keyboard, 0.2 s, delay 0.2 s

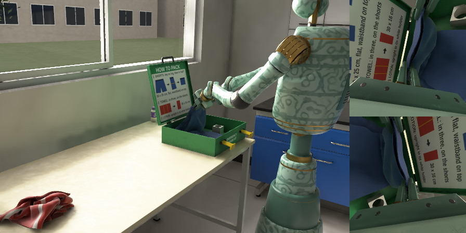R 205 487 2042, -68 70 23, -58 -70 42, 5. L 131 482 1938, -41 68 61, 58 71 -41, 6. Base. Camera 684, 1 27 96, 100 -3 0

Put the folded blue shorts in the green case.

R> d14 f11 s10 k1 l2 x5 L> d13 f11 s9 k1 l2 x1
